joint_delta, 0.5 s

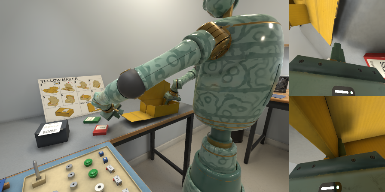R joints 63 33 -100 112 56 -90 133, 419 -115 22, 44 0 -90, 22 97 11, 9. L joints 48 56 -65 74 134 -57 -1, 510 303 49, 27 -66 -70, 18 75 -64, 0. Torso joints 417. Base. Camera -108 780 374, 62 -74 -25, -77 -64 -1

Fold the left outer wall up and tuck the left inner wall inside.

R490497495499467494519491 L476470500486485530482500 B500500500
